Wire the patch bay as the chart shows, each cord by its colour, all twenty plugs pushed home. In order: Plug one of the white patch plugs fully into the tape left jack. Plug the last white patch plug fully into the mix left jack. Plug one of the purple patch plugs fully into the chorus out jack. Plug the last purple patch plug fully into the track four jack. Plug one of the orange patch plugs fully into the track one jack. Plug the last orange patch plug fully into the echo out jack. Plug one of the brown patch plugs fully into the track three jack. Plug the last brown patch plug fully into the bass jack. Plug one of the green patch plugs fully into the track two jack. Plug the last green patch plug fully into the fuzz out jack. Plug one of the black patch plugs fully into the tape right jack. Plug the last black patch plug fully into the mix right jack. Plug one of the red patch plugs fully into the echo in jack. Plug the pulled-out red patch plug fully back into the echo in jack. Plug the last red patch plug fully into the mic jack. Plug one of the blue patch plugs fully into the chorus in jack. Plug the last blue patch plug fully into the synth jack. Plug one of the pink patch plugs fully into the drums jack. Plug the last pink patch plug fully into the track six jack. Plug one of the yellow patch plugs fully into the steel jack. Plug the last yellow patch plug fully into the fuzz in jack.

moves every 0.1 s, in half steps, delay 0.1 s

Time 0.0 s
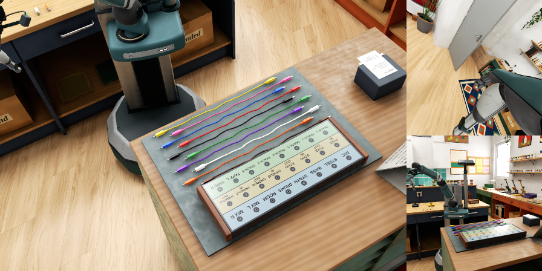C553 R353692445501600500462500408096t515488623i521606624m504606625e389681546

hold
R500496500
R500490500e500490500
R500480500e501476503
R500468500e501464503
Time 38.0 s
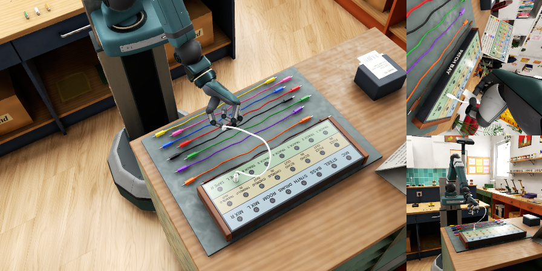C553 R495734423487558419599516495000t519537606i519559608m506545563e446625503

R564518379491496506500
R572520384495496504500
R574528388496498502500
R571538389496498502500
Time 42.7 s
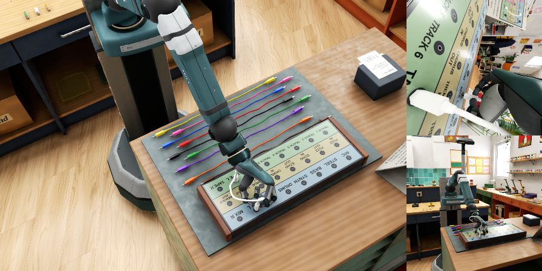C553 R515760381484566427598500479001t517537606i519560608m506545563e460661476

hold
Rt503509495i501491495m500500499
R500502500t501504498i500496498
R500498500t500499500i500501500m500500501
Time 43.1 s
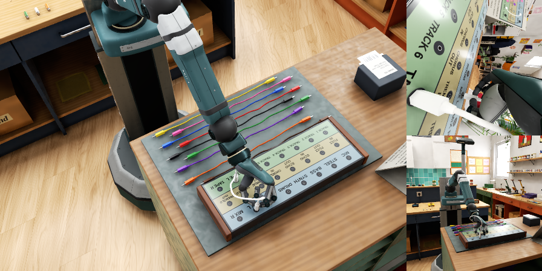C553 R515760381484567427598500479001t517537606i519560608m507545563e460661476

R500494500t500497500i500503500m500500501
R501492498t500497500i500504500
R501488496t500497500
R501486491i500501500m500499504
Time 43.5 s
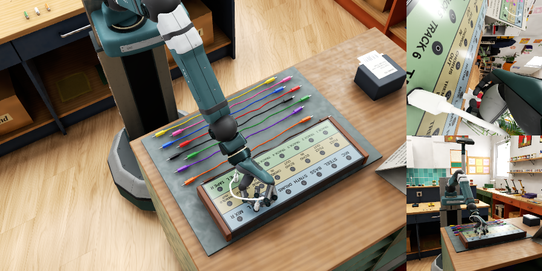C553 R515759381484567427598500479005t517534606i519563608m506545564e460660477

R501484491t501498500m500499507
R502486497m500499507
R501490498i499499500m500500506
Rm500500505
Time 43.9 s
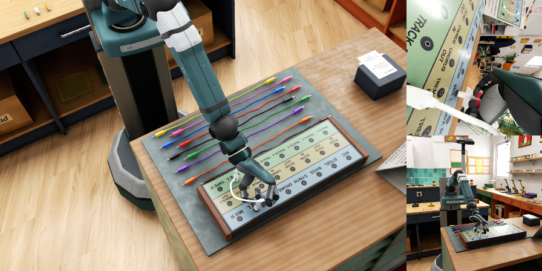C553 R516756380484567427598500479006t518532606i519563608m507543571e460659477

hold
R500500500t500499500m499501503
hold
hold
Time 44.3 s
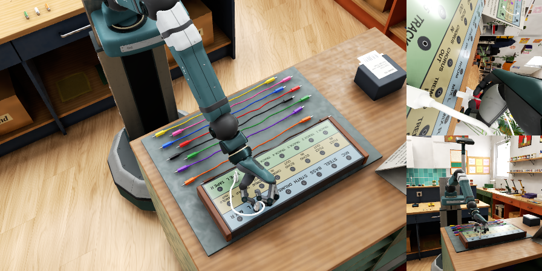C553 R516756380484566427598500479007t518531606i518563608m506543575e460659477

hold
Rm500500501
hold
hold
Rm501500500
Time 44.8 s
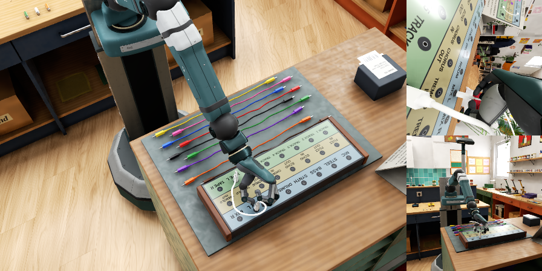C553 R516756380484566427598500479007t518531606i518563608m506543575e460659477

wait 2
Rm500501500
hold
Rm499501499
hold
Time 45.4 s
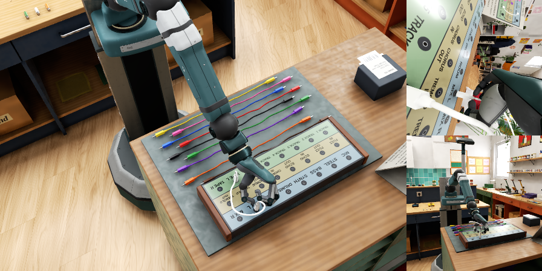C553 R516756380484566427598500479007t518531606i518563608m507544575e460659477

Rm499500500
hold
hold
Rm500499500
hold
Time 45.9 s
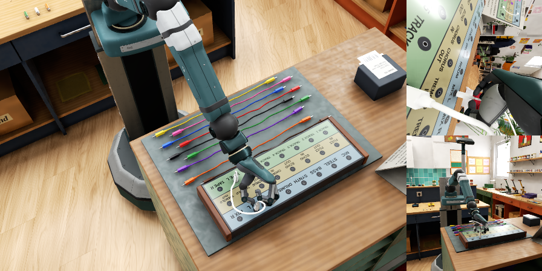C553 R516756380484566427598500479007t518531606i518563608m506544574e460659477

Rt500505501i501495500
hold
Rt500504500i501495500
Ri500494500
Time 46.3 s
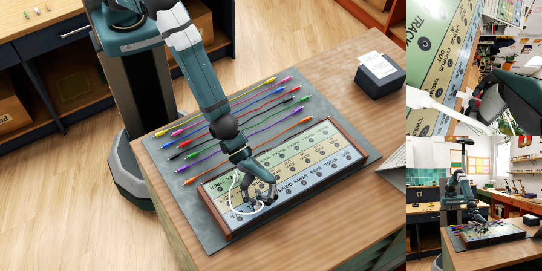C553 R516756380484566427598500479000t518535607i519558608m506543574e460659477

Rt500501500i500495500
Rt500499500i501494499
Rt500500499i500497498
Rt501510494i502489493m500501499
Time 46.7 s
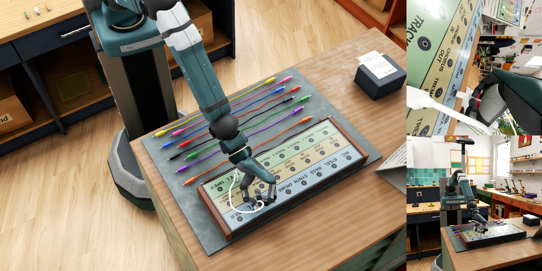C553 R516756380484567427598500479000t518535606i519553608m506543573e460659477

Rt502519488i504482487m501500497
Rt503522485i505479484
Rt503521486i504480484m500500497
R500502500t503518489i504483487m500500497
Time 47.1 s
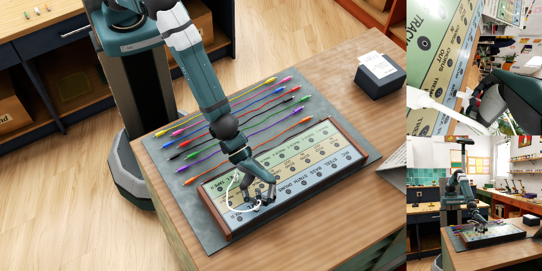C553 R516756380484566427598500479000t518537605i519551607m507543570e460659477

Rt502514492i503487491m500500497
R499504502t501512494i502489493m500500497
R499506502t502514492i503487491m500500497
R499508502t502516491i503484489m500500497
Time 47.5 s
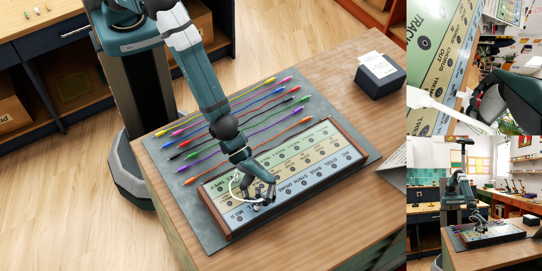C553 R516756380484566427598500479000t518537605i519552608m507543567e460659477

Rt503518489i504482487m500500497
R500508500t503520487i504481485m500501498
Rt504522485i505479483m500501498
Rm500501499
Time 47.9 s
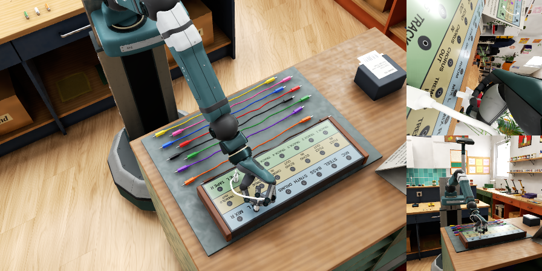C553 R516756380484566427598500479000t517538605i519552607m507544564e460660477

Rm500501499
hold
R499508502
R496510502
R496514502
R497518500
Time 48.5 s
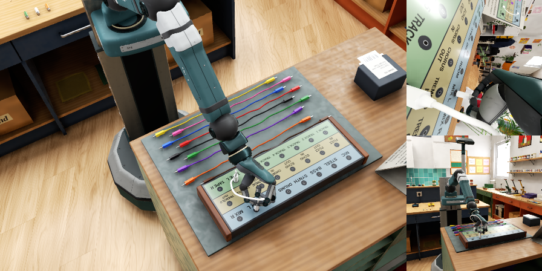C553 R516756380484566427598500478000t518538605i519552607m507545563e460660477

R497520500503502500500
R497522500
R496524502502500501500
R496526502
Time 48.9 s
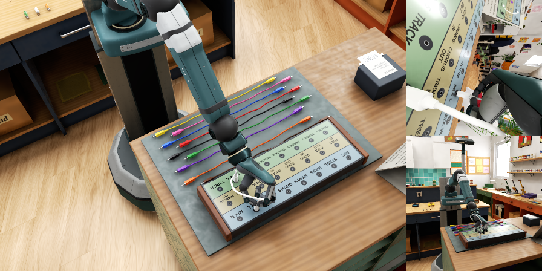C553 R516757380484567427597499478000t517538605i519552607m507545563e460661476

R496520499
R496520502
R496516502
R498504503
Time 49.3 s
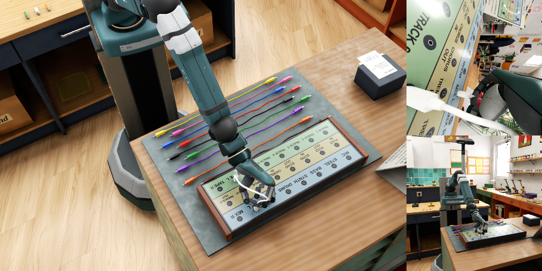C553 R516758380484566427597499478000t517538604i519552607m507545563e460661476

R499498504
R499498502
R499498502
hold
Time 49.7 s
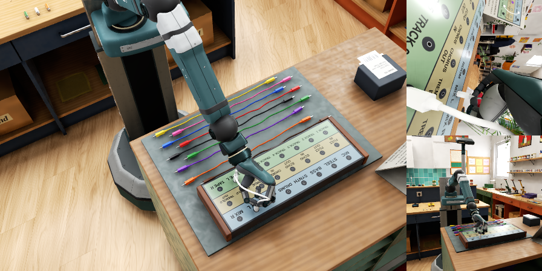C553 R516757380484567427598499478000t517538605i519552607m507545563e460660477

R499500502
Rt504520488i505481485
Rt502511494i502491492m500500502
Rt501497501i500506499m500499508
Rt500490502i498514500m500499507
R500498500t500489501i498515500m500500507
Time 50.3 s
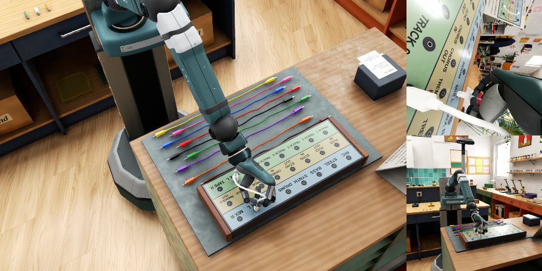C553 R515757380484567427598500478000t518535605i519558607m507544569e460660477

Rt500490502i498511501m499500508
Rt500496500i499503500m499500507
Rt500499500m499500506
R498500499m500500503
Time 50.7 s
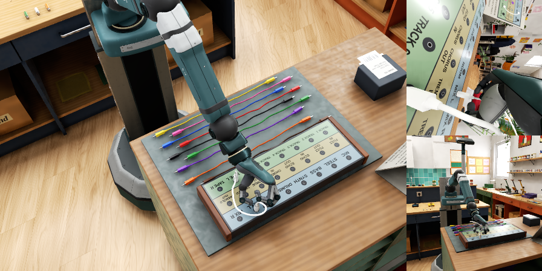C553 R516757380484567427598500478014t517527607i517568607m506543576e460660477

Ri500499500
R500498500
R500496503
R503490507
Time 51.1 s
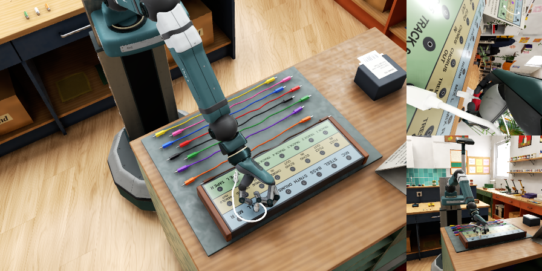C553 R515757380484567427598500478013t517527606i517567608m506543577e460659477

R504480515500498500500m501500500
R505464523m500500499
R504444530500496500500m500500498
R497438535
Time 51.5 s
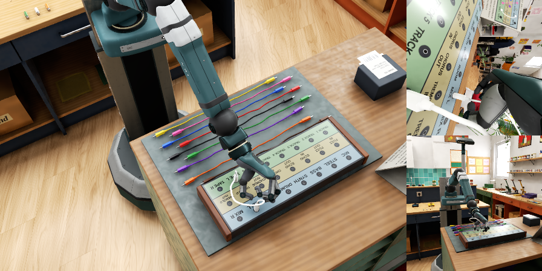C553 R516751384485567427598499480013t517527606i517567608m506543577e459652481

R482456546500498503500m500500498
R463476562502498504500
R448480581501498506500
R437476595501496506500
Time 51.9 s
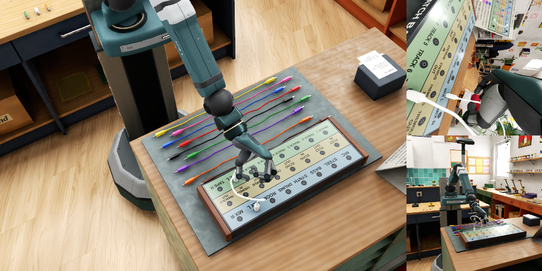C553 R512743395486567427598501482013t517527606i517567608m506543575e454640489

R431472605503496507500
R428474608503496510500
R424474608504492515500
R426478597508486527500
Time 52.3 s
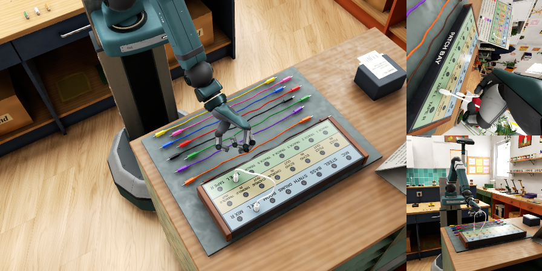C553 R498737418485566427599507485013t517527606i517567608m506543575e445625503

R434486573513476544500
R446494545518468557500
R455498522522460559500
R463500508524458559500
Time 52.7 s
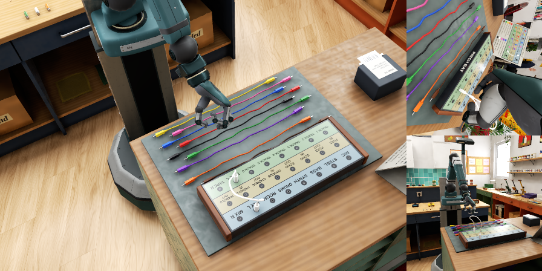C553 R484734432476567429590543510013t517527606i517567607m506543575e439619512

R468502500528454554500
R473502493532452552500
R475504487535450547500
R474504484537448541500
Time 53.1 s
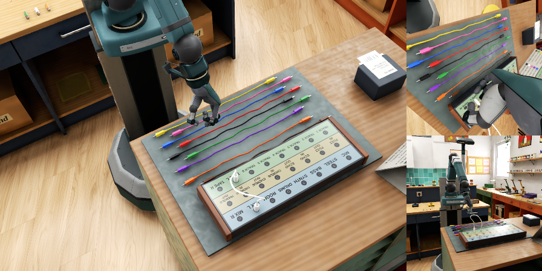C553 R479735433474571434563564544013t517527606i517567607m506543575e440622507

R474506484541446536500
R473508486544446531500
R473512483548448526500
R476516483552448520500
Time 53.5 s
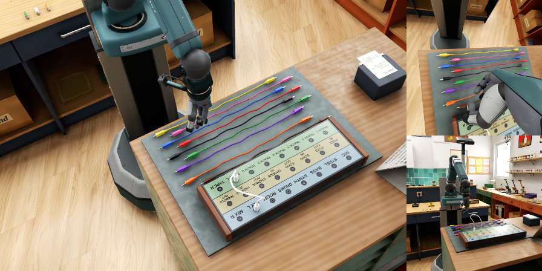C553 R473737430479582447523557579013t517527606i517567607m506543575e445629496

R477524484556450515500
R479538485556452508500
R482564485555456502500
R486584488550464499500
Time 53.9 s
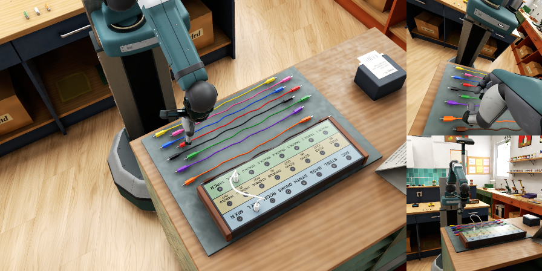C553 R468743428485596476486522597013t517527606i517567607m506543575e449646480

R495596494533478499500
R498590499516490499500
R502570501506496499500
R502546501503496500500
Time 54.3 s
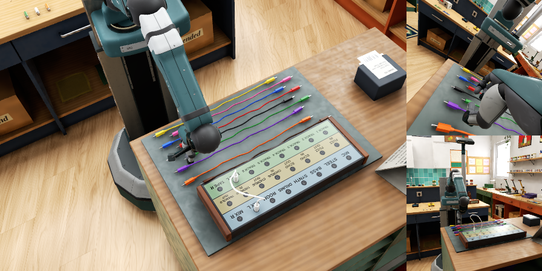C553 R467763428488599496472501596013t517527606i517567607m506543575e452663471

R502522501
R500506500
hold
R498500499500500500500
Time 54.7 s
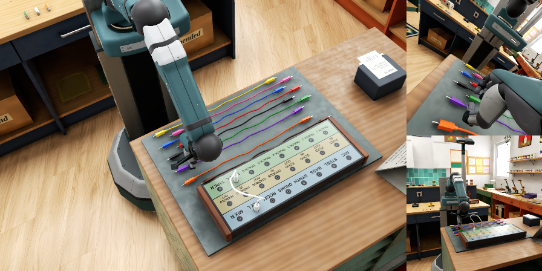C553 R467766428488599496471500596013t517527606i517567607m506543575e453666470

hold
R496508499t500501500
R485530497500504500500
R479548495
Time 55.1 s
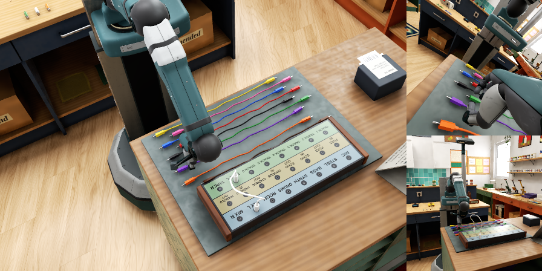C553 R466767427488599497472500596013t517527606i517567607m506543575e452667469

R483550496500504500500
R494540498
R499530502
R500522500
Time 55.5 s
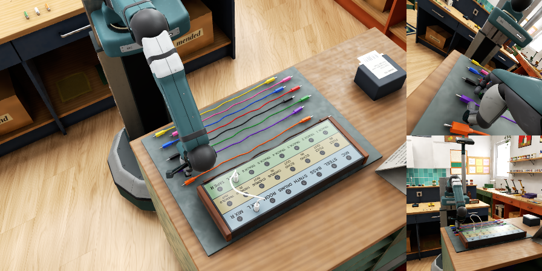C553 R464777427488599497474500597012t518528606i517567607m506543575e452673467

R500514500
R500506500
hold
hold
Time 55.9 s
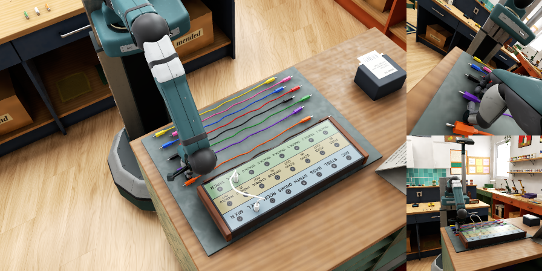C553 R464780427488599497474500597012t518528606i517567607m506543575e452674466

hold
Rt500504500i501495500
hold
hold
Rt500502500i500495500
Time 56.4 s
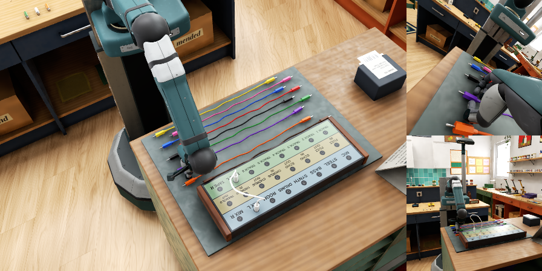C553 R464780427488599497474500597007t518531606i518562608m506543575e452674466

Rt500502500i500495500
Rt500502500i500495500
Rt500499500i500499500
Rt501503498i501496498m500500498
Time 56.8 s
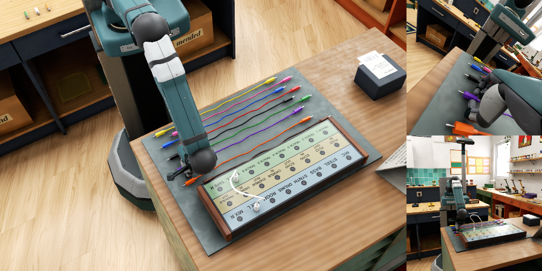C553 R464779427488599497474500597004t518532606i518559608m506543574e452674466

R498502499t501507496i502493495m500500497
Rt501510495i502491494m500500497
Ri501492496m500500497
Rt501510496i501491496m500500497
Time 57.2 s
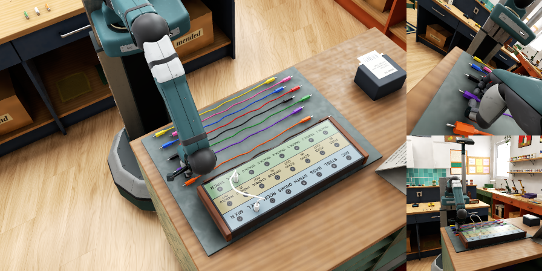C553 R463780427488599497474500597001t518534605i519557606m506543571e452674466

Rm500500497
Rm500500497
R500500500m500500497
R500494500
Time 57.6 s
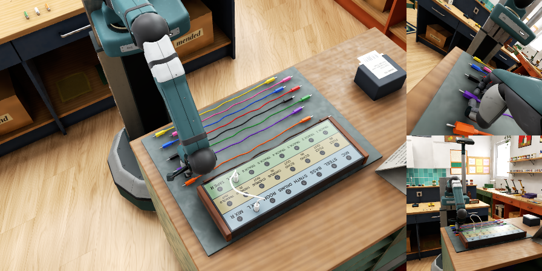C553 R464779427488599497474500597001t518534606i519557607m506543567e452674466

R500486500m500500497
R500474500
R500472500
R500482500m500501498
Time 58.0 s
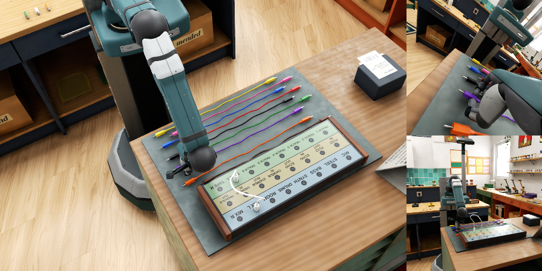C553 R464775427488599497474500597001t518534606i519557607m506543564e451671467

hold
hold
R500470500493504500500
R500436503484510501500
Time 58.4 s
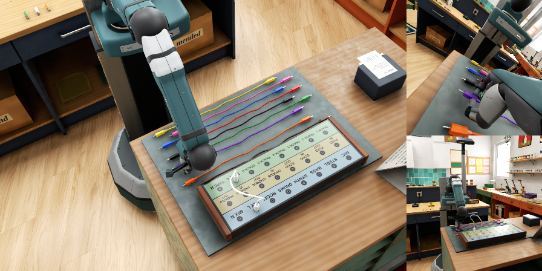C553 R464770426488599494476503597001t518534606i519557607m506544563e451668468

R499406504479514502500
R501392506474518502500
R507388507461526499500
R517394514451534497500
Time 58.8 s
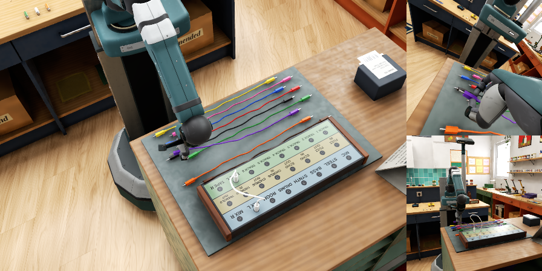C553 R465748427485595472492527596001t518534606i519557607m506544563e447646479

R526418518444540492500
R531444519444544485500
R534466517446544479500
R536476518449546471500
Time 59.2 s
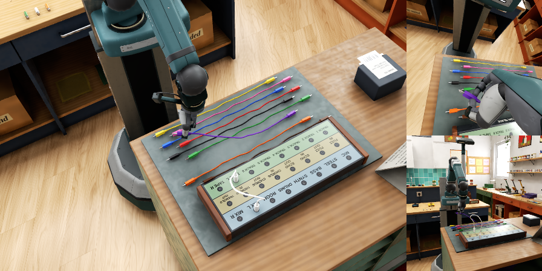C553 R471738430482581445521558579001t518534606i519557607m506544563e442627498

R538484519453546467500
R538490519457544460500t501511495i502490496m500501500
R542496520461542455500
R543498518464540450500
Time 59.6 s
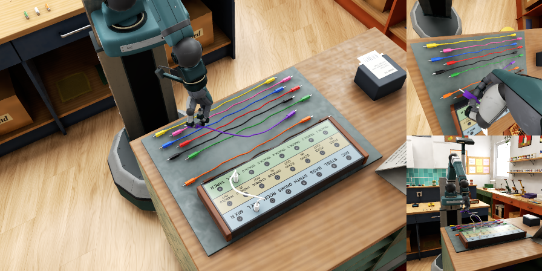C553 R478734433481566427560567544001t518535606i519557608m506545563e439620510

R547498516468538445500
R549500510471536440500
R557502499476532437500
R566504486479528436500
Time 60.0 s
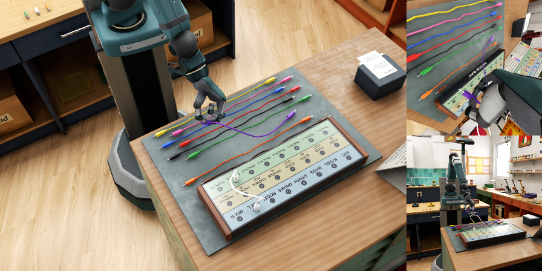C553 R488734434485557419591540512001t518535606i519557608m506545563e440619513

R582508457483522441500
R590514431487516452500
R594522412491508467500
R593526404495504482500
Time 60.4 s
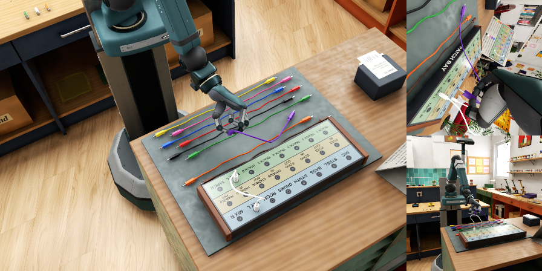C553 R506736421494553415600507497001t518535606i519557608m506545563e450628501

R586534399497502490500
R578544401497502493500
R555560419497502493500
R533570440498502496500
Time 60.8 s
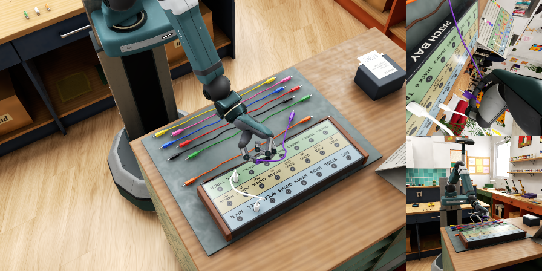C553 R521744401495552415600500494001t518535606i519557608m506545563e460644488

R514564463498502499500
R505550476
R501530488i501489494
R501512496
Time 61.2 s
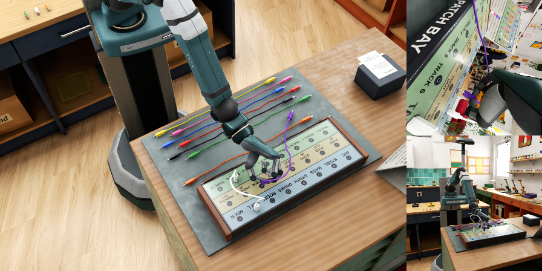C553 R522754395494552415600500493001t518535606i519557608m506545563e463654483

hold
hold
hold
R495510504
R491516506
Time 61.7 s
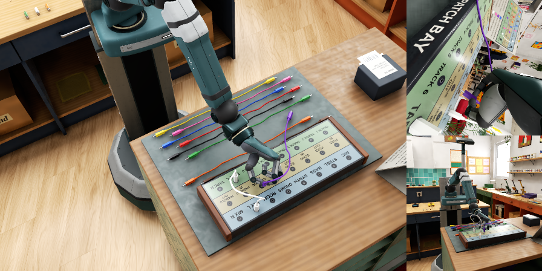C553 R522755395494552414600500493001t518535606i518557609m506545563e464655482

R492516504499500502500
R496512502
R499508502500500500500
R500504500
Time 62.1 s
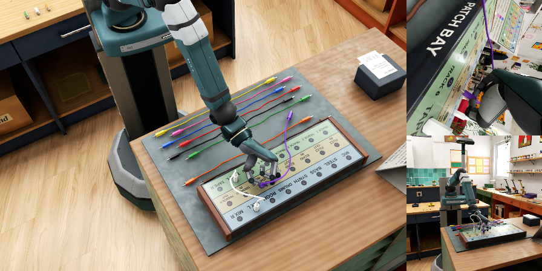C553 R521758396494551414600500493001t518535606i518557609m506545563e464656482

R500504500
hold
hold
hold
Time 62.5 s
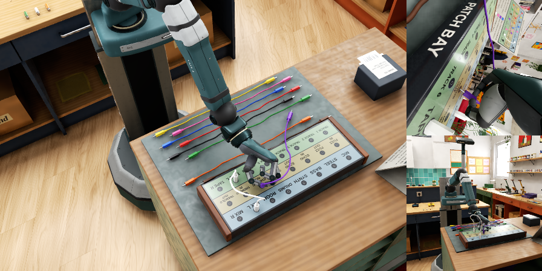C553 R521758396494551414600500493001t518535606i518557609m506545563e464656482

hold
hold
hold
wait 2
R498504503506502499500
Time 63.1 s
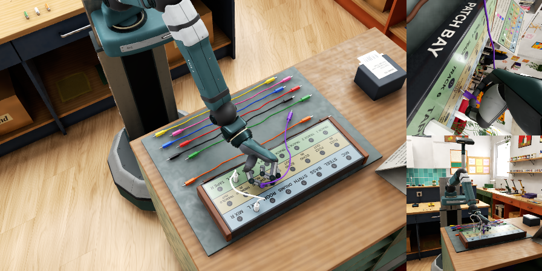C553 R521758396494552415600500493001t518535606i518557609m506545563e464656482

R498504506510504500500t501509495i503489492
R499506509513504499500
R499506512514504500500
R497508515514504500500
